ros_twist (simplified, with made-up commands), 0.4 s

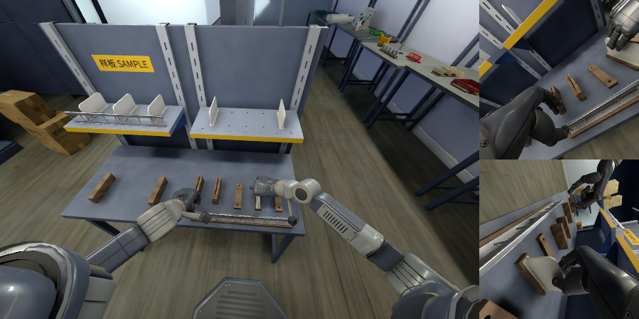R 502 -46 70, 57 9 -82, -6 100 8, 0, tips 15 41 125, 23 55 126, 7 56 125, -10 40 61, -21 40 55. L 382 197 105, 10 0 -100, -100 -2 -10, 30, tips 15 -24 124, 24 -69 125, 6 -69 125, -10 -40 66, -21 -39 60. Base. Camera 112 7 684, 67 6 -74, 8 -100 0

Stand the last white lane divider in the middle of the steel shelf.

right_twist: {linear: {x: 0.002, y: 0.003, z: 0.076}, angular: {x: 0.00, y: 0.00, z: 0.00}}
right_gripper: {position: 0.000}
right_thumb: {thumb_x: 0.000, thumb_y: 0.000, thumb_z: 0.000}
right_index: {index_x: 0.000, index_y: 0.000, index_z: 0.000}
right_middle: {middle_x: 0.000, middle_y: 0.000, middle_z: 0.000}
right_ring: {ring_x: 0.000, ring_y: 0.002, ring_z: -0.008}
right_little: {little_x: -0.002, little_y: -0.001, little_z: -0.003}
left_twist: {linear: {x: 0.000, y: 0.000, z: 0.000}, angular: {x: 0.00, y: 0.00, z: 0.00}}
left_gripper: {position: 0.030}
left_thumb: {thumb_x: 0.000, thumb_y: 0.000, thumb_z: 0.000}
left_index: {index_x: 0.000, index_y: 0.000, index_z: 0.000}
left_middle: {middle_x: 0.000, middle_y: 0.000, middle_z: 0.000}
left_ring: {ring_x: 0.000, ring_y: 0.000, ring_z: 0.000}
left_little: {little_x: 0.000, little_y: 0.000, little_z: 0.000}
cmd_vel: {linear: {x: 0.000, y: 0.000}, angular: {z: 0.000}}
